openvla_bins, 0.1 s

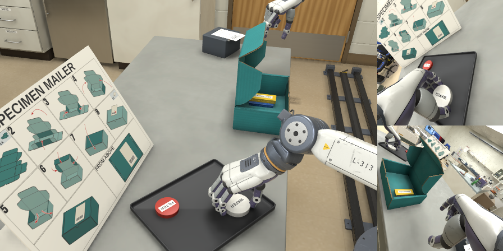R 288 -304 1210, -19 86 48, -88 7 -48, 45, tips 15 6 124, 15 88 125, 7 43 74, -10 40 66, -21 39 59. L 105 163 776, 0 82 57, 100 5 -7, 51, tips 16 -15 125, 22 -80 125, 4 -81 125, -13 -76 121, -28 -77 109. Base. Camera 1374, 0 -82 -57

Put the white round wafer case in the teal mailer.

128 128 128 128 128 128 120 128 128 128 128 128 128 128 128 128 128 128 128 128 128 128 128 128 128 128 128 128 95 128 128 128 128 128 128 128 128 128 128 128 128 128 128 128 128 128 128
